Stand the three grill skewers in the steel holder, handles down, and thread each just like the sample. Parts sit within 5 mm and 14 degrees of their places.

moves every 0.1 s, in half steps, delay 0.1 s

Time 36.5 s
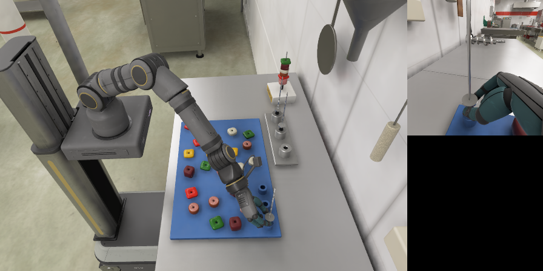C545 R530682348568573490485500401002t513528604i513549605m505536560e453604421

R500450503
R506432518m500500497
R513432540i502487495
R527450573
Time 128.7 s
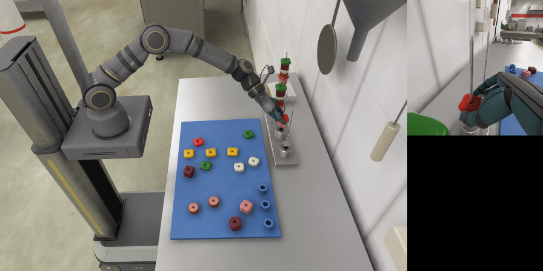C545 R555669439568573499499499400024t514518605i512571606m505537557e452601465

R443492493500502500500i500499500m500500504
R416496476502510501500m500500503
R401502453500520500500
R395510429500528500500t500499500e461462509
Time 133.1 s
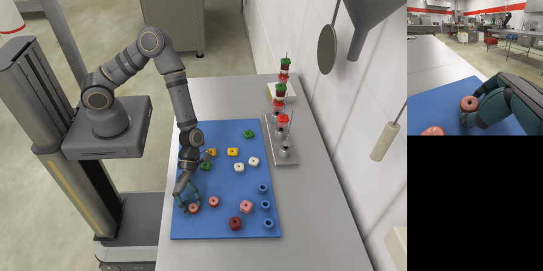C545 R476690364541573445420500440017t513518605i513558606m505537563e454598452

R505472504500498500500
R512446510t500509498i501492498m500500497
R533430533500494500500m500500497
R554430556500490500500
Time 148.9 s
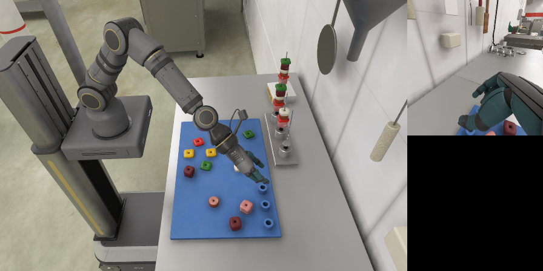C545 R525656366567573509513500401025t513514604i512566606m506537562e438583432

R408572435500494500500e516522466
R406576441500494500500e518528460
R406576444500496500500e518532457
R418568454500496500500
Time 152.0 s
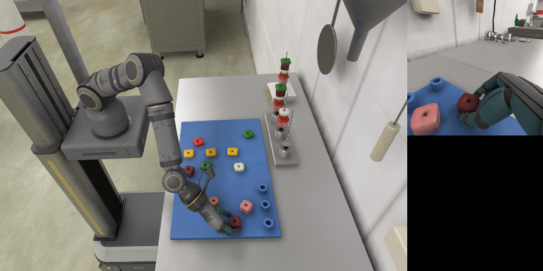C545 R506689349566573515522500402017t513518605i513557605m506537561e450601419

R509436505m500500497
R524404515500504500500
R539388528500506500500
R555382541500506500500m500500497
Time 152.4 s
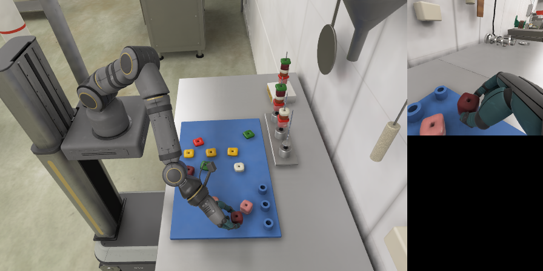C545 R508680350567573515521501402016t513519604i512557605m506537557e447595421

R558384552500508500500
R561390564500508500500
R560396574500508500500m500500498
R558406586500508500500
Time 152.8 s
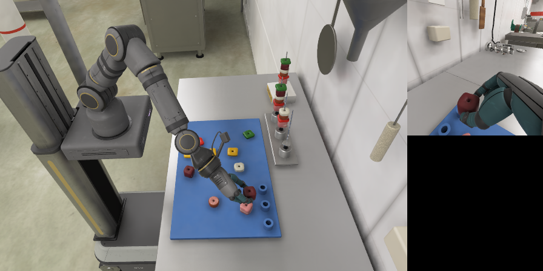C545 R517660358567573512517501401016t513519604i512557605m506537555e438584429

R555414596498508499500e457468526
R552426606500508500500m500501499e472476539
R551436616500508500500e484482544
R549448622500508500500e489488543
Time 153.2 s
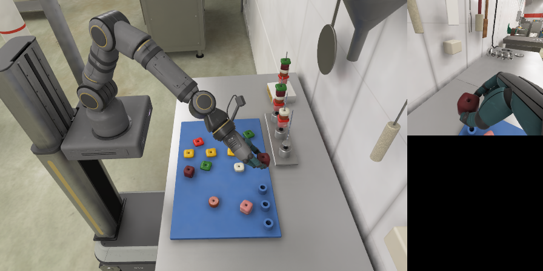C545 R527644374568573508512500401016t513519604i512557605m506537553e430577433

R546456625500508500500e496492541
R541466629500508500500
R538474632500508500500
R535480635500506500500
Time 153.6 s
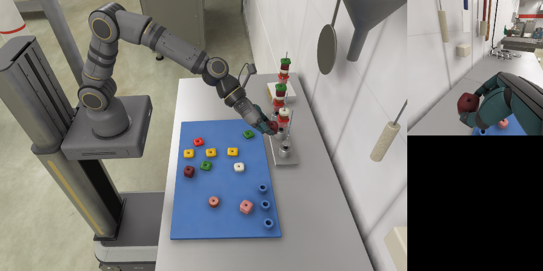C545 R535636396568573505506500400016t513519604i512557605m506538553e429576440

R534486636500506500500
R534490636502506501500
R532492632500508500500
R528494615
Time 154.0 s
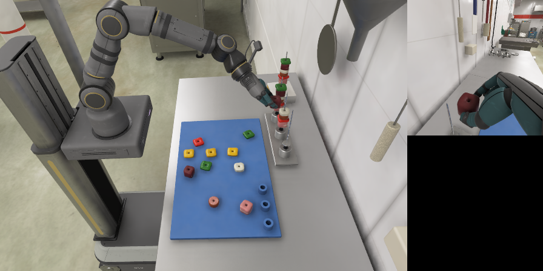C545 R541633420568573502502500400016t513519604i512557605m506538553e432577447

R521494593500504500500
R512496557
hold
hold
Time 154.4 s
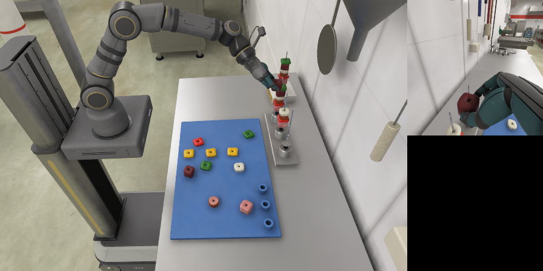C545 R545632438568573500499500400016t513519604i512557605m506538553e436580452

hold
hold
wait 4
R522500495
R542502494
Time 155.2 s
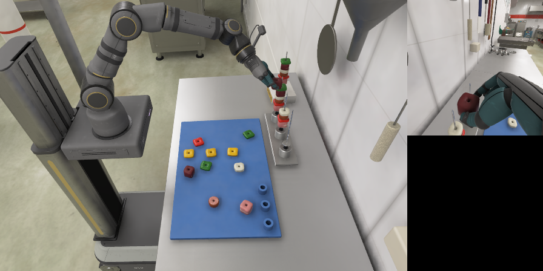C545 R545632439568573500499500400016t513519604i512557605m506538553e436580452

R555508494
R552514494
R534516497
R517520496
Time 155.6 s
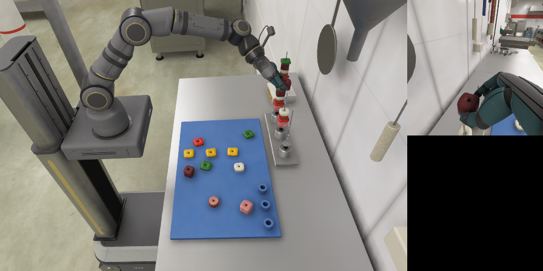C545 R553633438568573500499500400016t513519604i512557605m506538553e443586452

R504524498
R500532497
R498550499
R498568499
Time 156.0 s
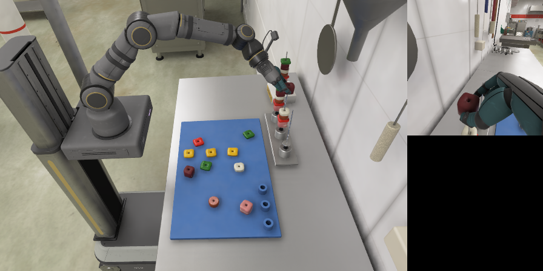C545 R555638438568573500499500400016t513519604i512557605m506538553e446588453

R500580500500502500500e517524517
R500580500
R500564500
R500542497
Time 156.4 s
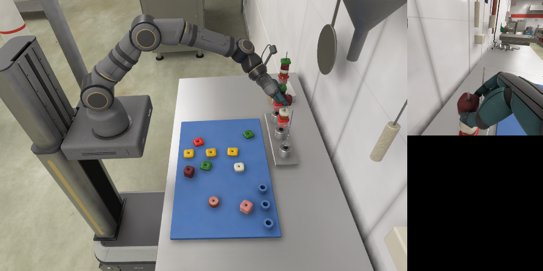C545 R555650438568573499499500400016t513519604i512557605m506538553e448592455

R500520497
hold
R498500499
hold
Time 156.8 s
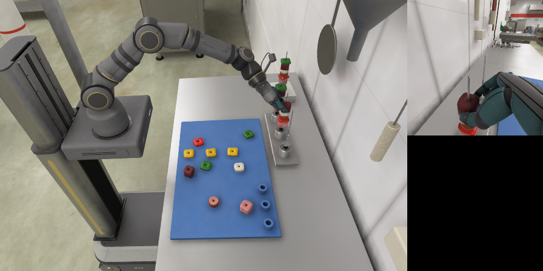C545 R555656438568573499498500400016t513519604i512557605m506538553e450594456

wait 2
R500500497t500507499i501494499
Rt500502500i500498500
Rt500499500i500501500
R500500500t500499500i500501500
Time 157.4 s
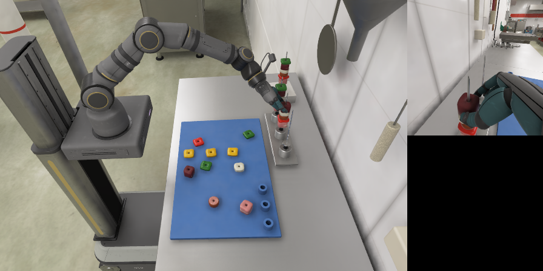C545 R555656438568573499498500400017t513518604i512558606m506538553e450594456

R500500500t500498500i500502500
Rt500498500i500502500
R498500499t500494500i500507500m500500501
R493498499t500493500i500508500m500499505
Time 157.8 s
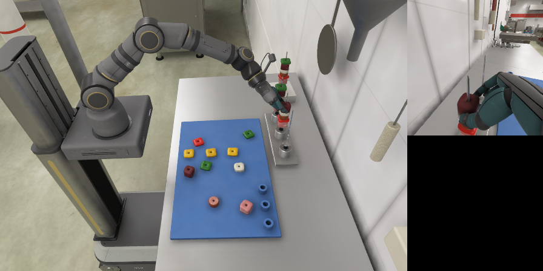C545 R555656438568573499498500400021t512516605i512561606m506538553e450594456

R470494498t500495500m500498506
R444492498m500499506
R416500497500496500500m499500505
R402518498500492500500
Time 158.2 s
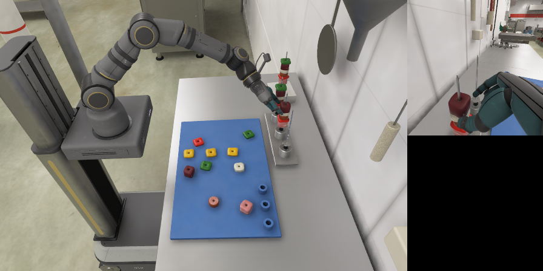C545 R549656438568573499499500400029t512510605i512568606m506536559e446590456

R398548497500486500500
R403574494500480500500m500500501
R407592492499472502500
R413596492500464503500
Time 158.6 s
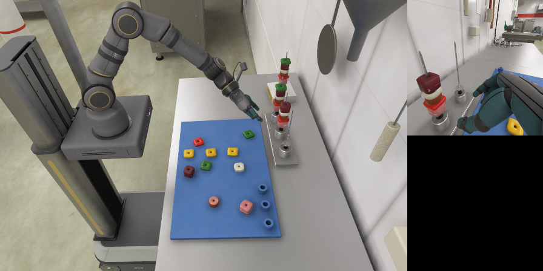C545 R532664437569572505508499400030t512510605i512568606m505536562e437582457

R426586492500460503500m500500501
R441570492502458501500
R461548496502460501500
R479526498502466501500
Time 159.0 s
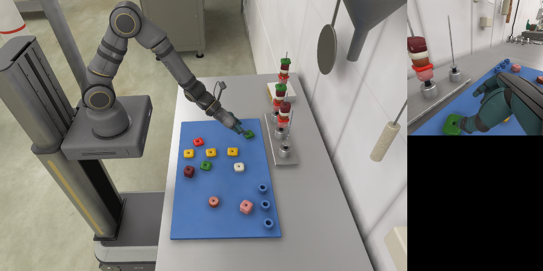C545 R519679436565573521531499405030t512510605i512568606m505536562e436581456

R492510501502478501500
hold
hold
hold
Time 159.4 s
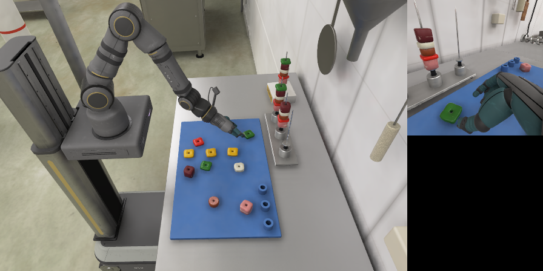C545 R517681437561573529543500410030t512510605i512568606m505536563e437581452

hold
R518510507
R534522516
R544534522
R543540521
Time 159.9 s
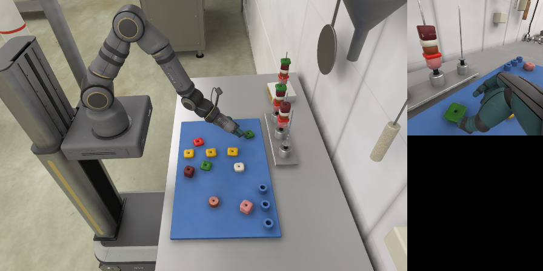C545 R521683438561573529543500410030t512510605i512568606m505536563e439582453

R532540514501500498500
R522536511
R512524505
hold
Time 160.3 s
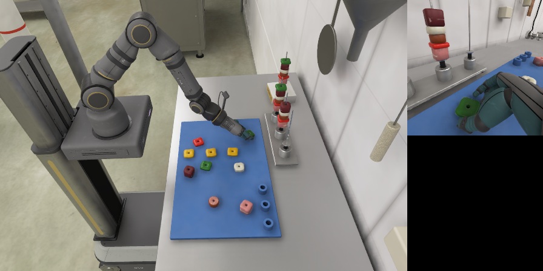C545 R526690441562573530543500410030t512510605i512568606m505536563e446589455

Rt500501500
hold
hold
Rt500505500i500495500
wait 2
R500504500t499505500i500495500
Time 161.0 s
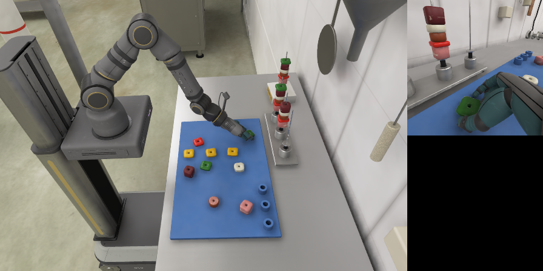C545 R526690441562573529543500410027t513512605i512567606m505536563e447590455

Ri500494500
Rt499504500
Rt499505500i500493500
Ri500492500
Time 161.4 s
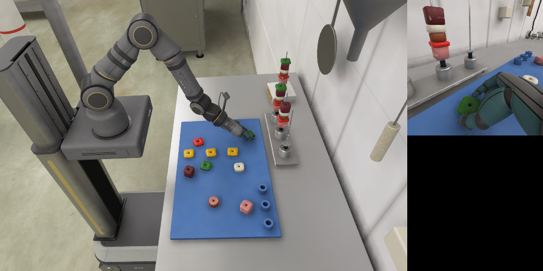C545 R526690441562573529543500410023t513515605i513565606m505536563e447590455

Rt499505499i500492499
Rt499502500i500494499
Rt500506499i501490498m500500499
Rt500510498i501487497m500500497
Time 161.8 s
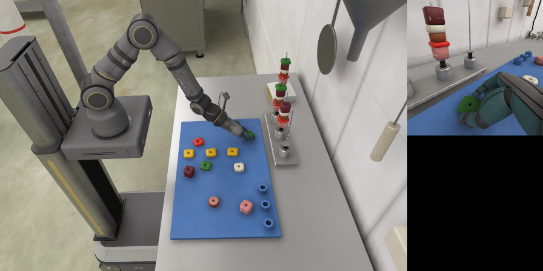C545 R526690441562573529543500410020t513517605i513564606m505536563e447590455

Rt500510498
R500502500m500500497
R500500500m500500497
R500498500
R500484500
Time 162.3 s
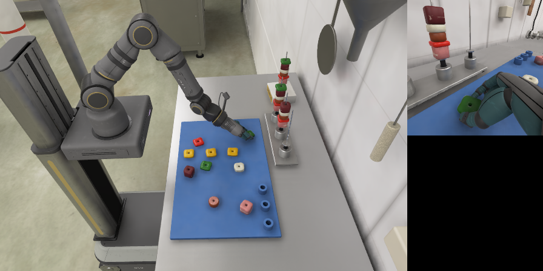C545 R526690441562573530543500410018t513518605i513562605m505536559e447590455

R500458500t500508498i501491498m500500497
R505428507500504500500t500505499i501494499
R510406522500508500500i500495500
R520404541500514500500i500496500m500501500
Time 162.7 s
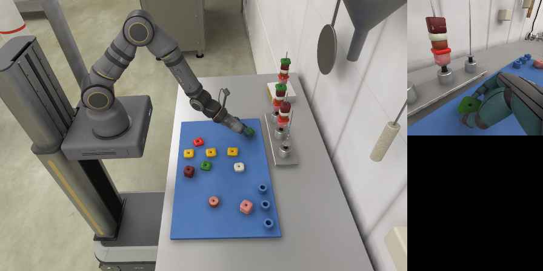C545 R526685442562573529542500409019t513517604i513561605m505537556e443586455

R529416556500518500500
R537420549500522500500m500500501
R542410525500528500500
R545398493502532501500
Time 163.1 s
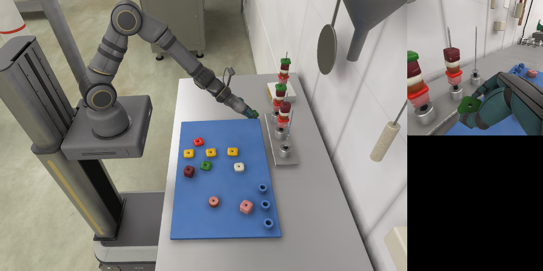C545 R531669450565573523534500406020t513517604i512562606m505537556e434582462

R544394472502534501500
R543392458502532501500
R543392452499532502500
R537400453499528502500
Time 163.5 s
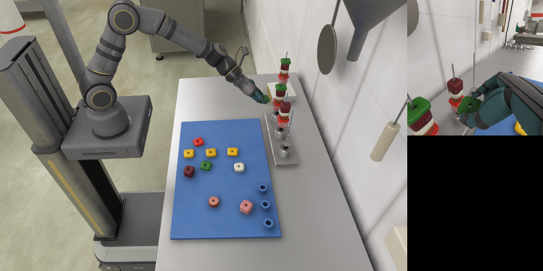C545 R539650446568573510515500401019t513517604i512562606m505537556e433580459

R532416459500522500500i501494499m500500501
R522442471500514500500t500507499i501493499
R511468483500508500500t500505499i501494499
R504490493500504500500
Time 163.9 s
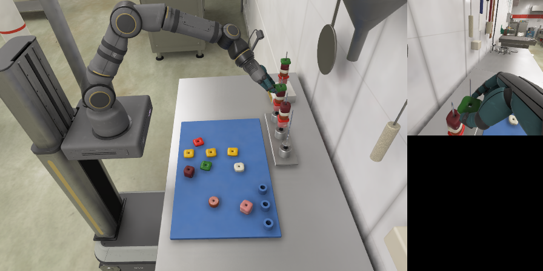C545 R545635439568573500500500400019t513517604i512562606m505537557e436581456

hold
Ri501495499
hold
R513500498
